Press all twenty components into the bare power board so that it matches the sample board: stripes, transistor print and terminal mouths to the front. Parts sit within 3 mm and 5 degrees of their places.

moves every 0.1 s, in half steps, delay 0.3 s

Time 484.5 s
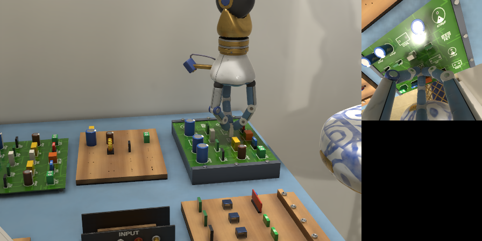C522 R527597483501600497577501564005t500488645i507504645m490505645e573474457

R500508500t499514492i487494492m517486487
Rt499516491i485493490m519485485
Rt499517490i484492490m520484484
Rt499517490i485492490
Rt499517490
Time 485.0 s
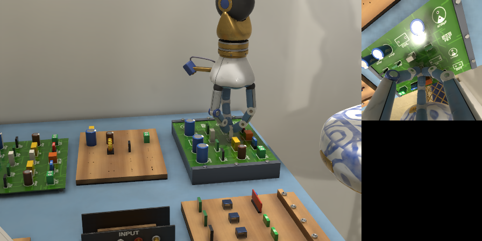C522 R527598483501600497577501564004t500488645i507504644m491505645e572475457

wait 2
R500508500
R500512500
R500514500
R502514499t499517490i486493491m519484484
hold
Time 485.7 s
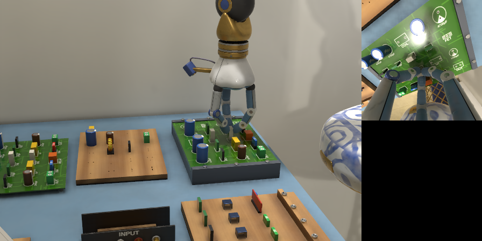C522 R526599483501600497577501564004t500489645i507504644m491505645e572475457

hold
R500508500500500500500
hold
hold
R500506500t500509495i493496496m510491493
R500504500t500501500i499500500m501500500
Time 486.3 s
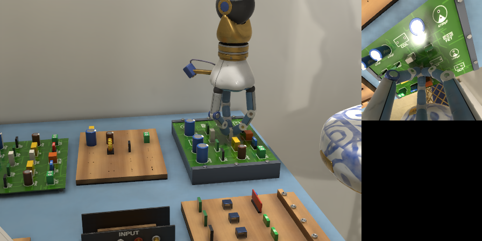C522 R526600483501600496577502564004t500489645i507504644m491505645e571475457

R500502500t500499500i501500500m499500500
R502498499t500499500i501501500m499500500
R503480501t500499500i501501500
R498462501t500501499i499500499m501499499
R480456504t500498499i502501499m499500499
R456466508t500497501i505503501m497502501
R425482514502500499500t500496501i507503502m496503501e458526482
R400494518t500497501i506503502m496502501e432544480
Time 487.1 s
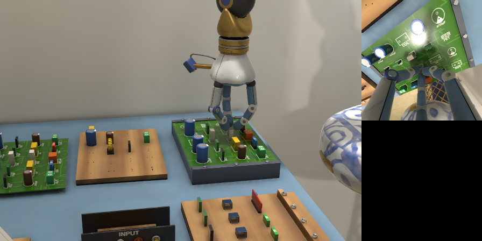C522 R526595483501600496577502564008t500487645i508505644m489506645e575473457

R386500522t500498501m497502501
R385500523501502502500i502501501
R385500523502502504500t500499501
R384500521
R382500522
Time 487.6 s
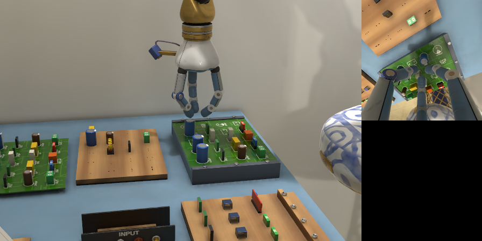C522 R506591487502600497577500564019t500482646i515509646m485509646e563481454

R383500523502500504500
R383504523
R385508523502502504500
R399522519
R420534517
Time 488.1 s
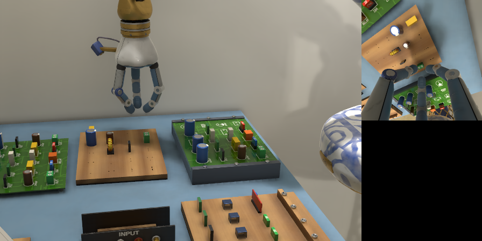C522 R475591493501600499577499563021t500481647i516509646m484509646e543500459

R453532510
R478520505
R491508500
hold
hold
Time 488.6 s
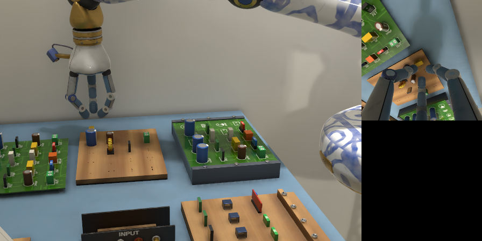C522 R453597497502600500578499563021t500481647i516509646m484509646e530525474

hold
hold
hold
hold
R500506500
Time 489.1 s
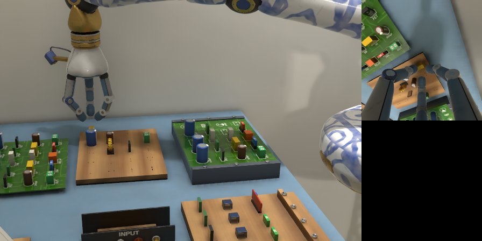C522 R451598497500600500578500563021t500481647i516509646m484509646e529527475

R500514500
R500522500
R502526499
R500526500
R500520500t500503500i498499500m502499500
R500514500t500505500i496498500m504498500
Rt500505500
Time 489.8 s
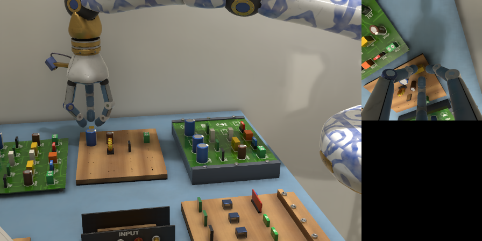C522 R452602497500600500578500563021t500481647i516509646m484509646e529528475

R500502500t500505500i496498500m504498500
Rt500502500i498499500m502499500
Rt500508496i491495495m509494495
Rt500515491i483490488m518489487
Rt500513492i485491490m516490489
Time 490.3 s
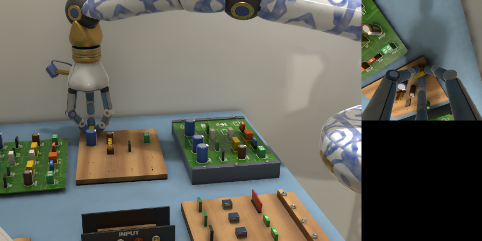C522 R452605497500600500578500563013t500487647i512507646m487508647e529529474

Rt500511494i488493493m514490491
Rt500512493i487493492m515490490
Rt500513493i486492491
Rm516489489
hold
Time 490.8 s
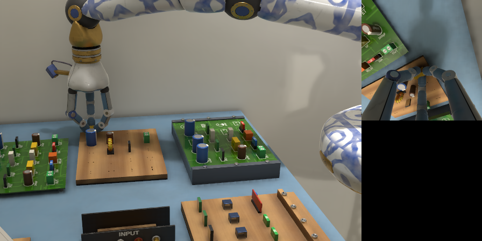C522 R451605497500600500578500563007t500489646i509505645m489507645e529529474

R500496500
R503476501
R510452501
R536430499
R566424496
R598442496499498498500t500514492i485492490m517488488e558382440
R619470496t500516491i483491489m519486486e568392444
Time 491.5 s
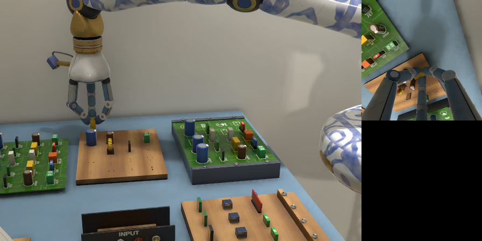C522 R453599497500600500578500563007t500489646i509505645m489507645e529526474

R630490495498498496500t500518490i480490487m521485484e573402458
R633498493496498497500t500519489i480489486m522484483e574414473
R632500496
R631502497
R631508497498498496500
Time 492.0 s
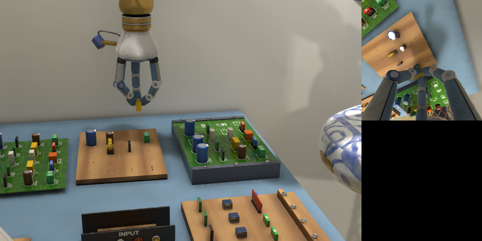C522 R481589496499600498577502564007t500489646i508505644m489507645e545497461

R625518495
R610534496
R588544497500500496500
R554536498
R522522499
